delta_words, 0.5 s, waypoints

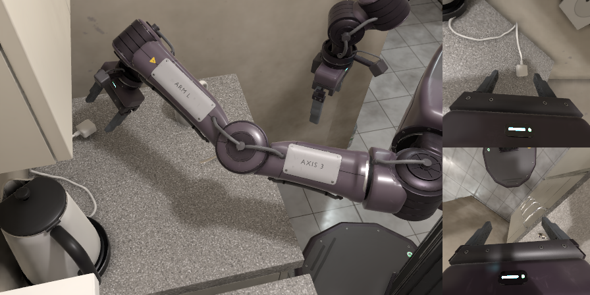R 236 708 703, 0 100 0, -53 0 -85, 110. L -285 749 709, -61 79 -8, -56 -36 74, 77. Camera 865, 0 78 63, 100 0 0

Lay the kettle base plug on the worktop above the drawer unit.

R left 1 away 1 tipaway 0 L right 6 up 4 near 2 tipaway 0
